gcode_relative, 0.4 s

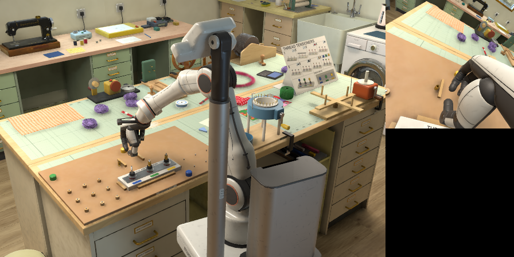R 649 207 88, -2 12 -99, 100 6 -1, 9, tips 24 45 154, 25 89 157, 9 62 104, -14 56 92, -30 55 82. Base. Camera -973 645 1042, 81 -37 -45, -41 -91 0

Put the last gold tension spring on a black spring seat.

G91 G1 X37.7 Y27.3 Z-38.2 A-0.1 B-0.2 C8.7 S9.0
M100 (ring) 0.0 0.6 1.4
M100 (little) -0.5 1.2 2.0
